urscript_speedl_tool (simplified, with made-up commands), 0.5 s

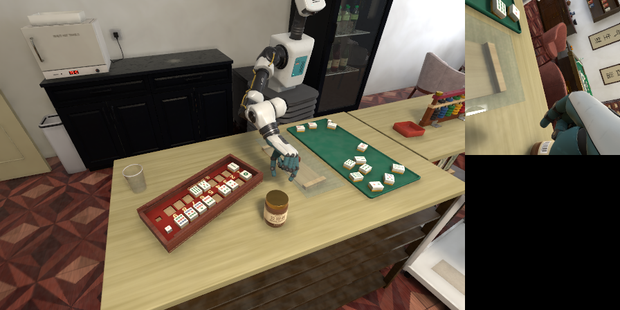R 157 529 591, -14 89 -42, 85 -11 -52, 28, tips 15 17 124, 15 76 126, 7 43 74, -10 40 66, -21 40 59. Base. Camera 611, -2 60 80, 100 3 0

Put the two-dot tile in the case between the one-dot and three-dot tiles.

speedl(in_tool([0.127, 0.207, -0.036, -0.11, 0.00, -0.26]), a=5)
rq_move(182)
set_thumb([0.000, 0.000, 0.000])
set_index([0.000, 0.000, 0.000])
set_middle([0.000, 0.000, 0.000])
set_ring([0.000, 0.000, 0.000])
set_little([-0.001, -0.002, 0.002])
set_base([0.000, 0.000, 0.000])
